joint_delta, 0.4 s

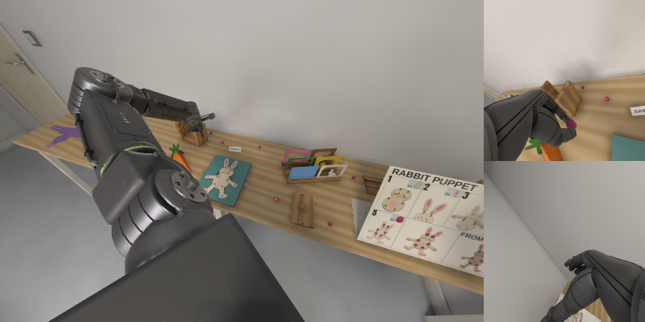R joints 52 72 -23 128 41 -62 129, 541 -278 548, 75 63 -21, 65 -76 5, 81, tips 13 -10 103, 18 89 104, 3 90 105, -11 90 102, -24 88 86. L joints 38 106 -77 86 60 -36 94, 302 728 170, 14 -3 -99, -16 -99 0, 4, tips 14 -26 105, 13 -49 105, 6 -38 55, -8 -35 50, -18 -34 45. Torso joints 758. Base. Head 56 46. Camera 97 68 669, 39 58 -72, 83 -56 0

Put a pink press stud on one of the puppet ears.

L502459483574369430677496t500494498i501506499m500500500r500500500l500500500 B500500500 E499500
